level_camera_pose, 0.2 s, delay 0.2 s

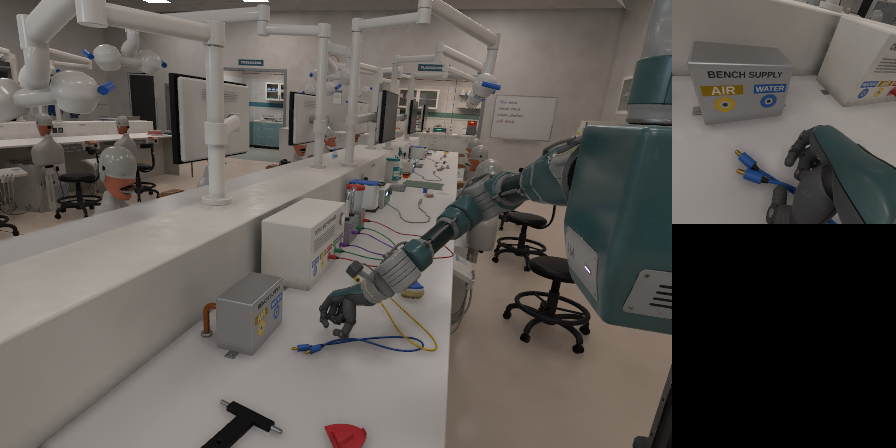R 14 487 819, -33 92 -23, -56 0 83, 14, tips 18 27 107, 18 67 108, 6 43 74, -10 40 66, -21 39 59. Base. Camera 1385, 2 27 96, 100 -6 0
R504622455467592477444500583014t500500500i500500500m500500500r500500500l500500500 B500500500

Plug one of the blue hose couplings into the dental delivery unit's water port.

R499631453477595481437500578014r500500499l499500500
